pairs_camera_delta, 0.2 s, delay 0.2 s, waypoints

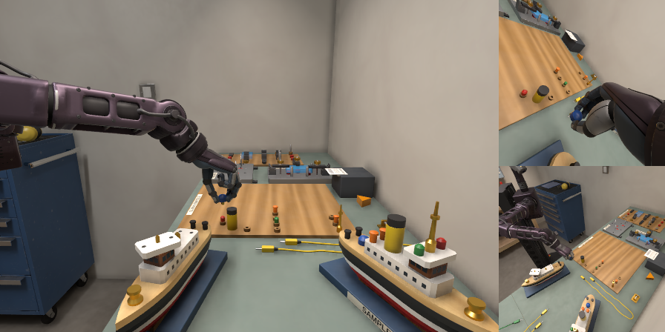R -58 66 627, 7 96 27, 93 -16 34, 12, tips 12 27 104, 20 54 105, 5 50 105, -9 35 48, -18 35 44. Base. Camera 357, -1 -97 -26

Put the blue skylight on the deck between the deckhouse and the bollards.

position x=-41 y=+15 z=-58 rotation rx=+0.5 ry=+16.0 rz=+4.7 grip=-12 thumb thumb_x=+2 thumb_y=+9 thumb_z=-2 index index_x=-1 index_y=-6 index_z=-2 middle middle_x=+0 middle_y=-2 middle_z=+0 ring ring_x=+0 ring_y=+1 ring_z=-1 little little_x=+0 little_y=+0 little_z=+0 | base forward=+1 left=+0 turn_left=+0.0
